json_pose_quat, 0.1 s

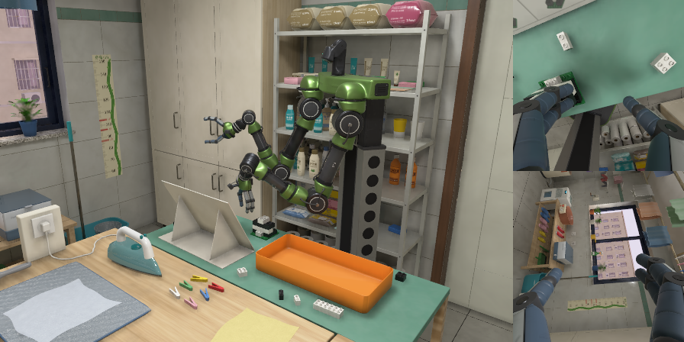R 609 -355 405, 97 -25 0, 0 0 100, 106, tips 0 -63 146, 12 61 147, -12 61 147. L 493 45 111, -3 3 -100, 20 -98 -4, 71, tips 0 45 145, 12 -44 147, -12 -44 146. Base. Camera 889 1830 840, -23 -93 -29, -97 25 0
{"right": {"position": [0.609, -0.355, 0.405], "rotation": [0.559, 0.557, 0.434, 0.435], "gripper": 0.106, "thumb": [0.000, -0.063, 0.146], "index": [0.012, 0.061, 0.147], "middle": [-0.012, 0.061, 0.147]}, "left": {"position": [0.493, 0.045, 0.111], "rotation": [0.018, -0.994, -0.103, 0.013], "gripper": 0.071, "thumb": [0.000, 0.045, 0.145], "index": [0.012, -0.044, 0.147], "middle": [-0.012, -0.044, 0.146]}, "base": [0.000, 0.000, 0.000]}

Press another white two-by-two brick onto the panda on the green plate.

{"right": {"position": [0.608, -0.355, 0.405]}, "left": {"position": [0.534, -0.016, 0.093], "rotation": [0.007, -0.999, 0.035, 0.007], "gripper": 0.072}, "base": [0.000, 0.000, -0.001]}
